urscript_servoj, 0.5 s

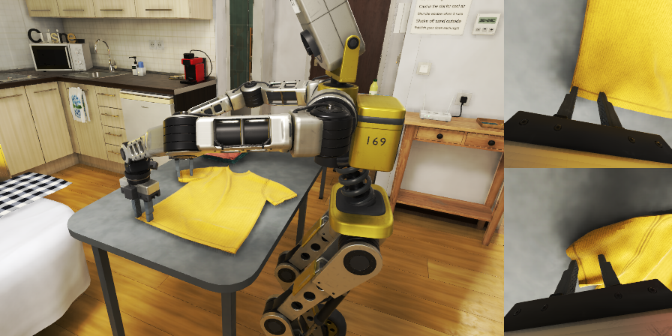R joints 86 13 -112 48 -77 70 -86, 580 -140 20, 0 0 -100, -87 -49 0, 38. L joints 89 20 -118 57 -75 67 -67, 565 170 18, 0 1 -100, -98 21 0, 37. Torso joints 379. Base. Camera 45 860 545, 23 -88 -41, -97 -26 2
servoj([1.4954, 0.2294, -1.9624, 0.8342, -1.3440, 1.2249, -1.4993]) # right
rq_move(168) # right
servoj([1.5529, 0.3405, -2.0509, 1.0004, -1.3122, 1.1631, -1.1697]) # left
rq_move(169) # left
set_torso([0.379])
set_base([0.000, 0.000, 0.0000])

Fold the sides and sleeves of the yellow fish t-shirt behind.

servoj([1.4862, 0.2256, -1.9634, 0.8253, -1.3467, 1.2176, -1.5026]) # right
servoj([1.5445, 0.3357, -2.0510, 0.9908, -1.3134, 1.1586, -1.1720]) # left
